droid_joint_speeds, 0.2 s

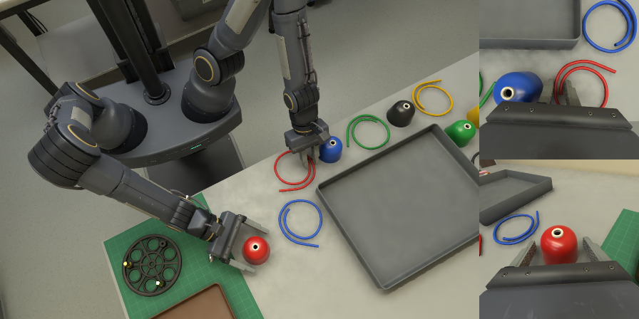R joints -24 59 -3 105 155 34 -5, 542 123 869, 59 67 -45, 75 -66 0, 95. L joints 27 11 -7 134 -29 1 174, 366 356 865, 45 2 -89, 5 -100 0, 23. Torso joints 488. Camera 678 89 1773, -40 8 -91, 34 94 -7

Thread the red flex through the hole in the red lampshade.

[-0.01, 0.01, 0.00, 0.00, 0.01, 0.00, 0.00, 0.17, -0.01, 0.00, -0.01, 0.00, 0.00, 0.00, 0.00, 1.00, 0.000]
